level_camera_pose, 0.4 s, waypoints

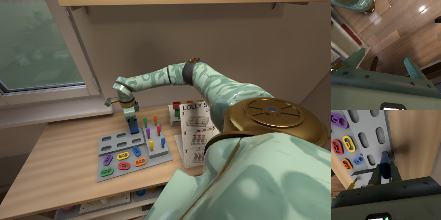R -170 508 458, 0 100 -1, -30 1 95, 24. L -470 617 -275, 0 100 0, -58 0 -81, 110. Base. Head -54 43. Camera 1416, 0 68 73, 100 0 0
R458627364500600499470501595024 L382654181500600500442500419110 B500500500 E500500

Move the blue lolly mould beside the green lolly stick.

R458632364500600500470500595000
